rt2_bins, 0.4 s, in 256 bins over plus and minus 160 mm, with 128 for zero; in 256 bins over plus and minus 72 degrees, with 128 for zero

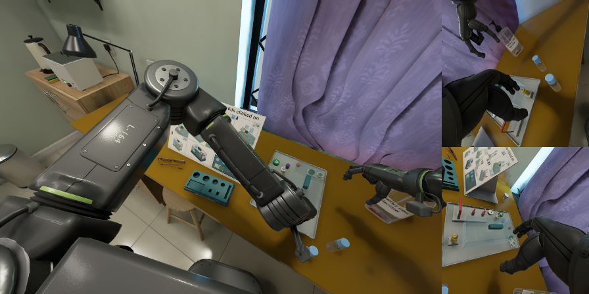R 419 -303 963, 0 1 -100, 88 47 1, 62, tips 12 2 104, 20 77 105, 6 76 105, -9 34 56, -18 33 50. L 309 -145 908, 0 1 -100, -59 81 1, 39, tips 13 -13 105, 20 -65 106, 5 -66 105, -8 -34 56, -18 -33 50. Base. Head 14 49. Camera 129 17 1370, 64 17 -75, 25 -97 0

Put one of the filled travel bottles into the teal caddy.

0 128 128 128 128 128 128 57 128 128 128 128 128 128 128 128 128 128 128 128 128 128 128 104 85 105 128 128 114 129 128 128 128 128 128 128 128 128 128 128 128 128 128 128 128 128 128 128 128 128
